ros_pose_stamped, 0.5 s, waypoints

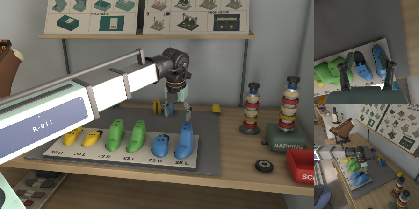R 731 2 116, 22 15 -96, 34 -94 -7, 69. Base. Camera 38 -641 532, 63 68 -37, 73 -68 -2
pose: {position: {x: 0.7315, y: 0.0024, z: 0.1158}, orientation: {x: -0.977, y: -0.165, z: -0.123, w: 0.056}}
gripper: {position: 0.0691}
base: {forward: 0.0000, left: 0.0000, turn_left: 0.000}

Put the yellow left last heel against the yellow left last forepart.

pose: {position: {x: 0.8180, y: 0.1681, z: 0.0954}, orientation: {x: -0.986, y: 0.161, z: -0.039, w: 0.036}}
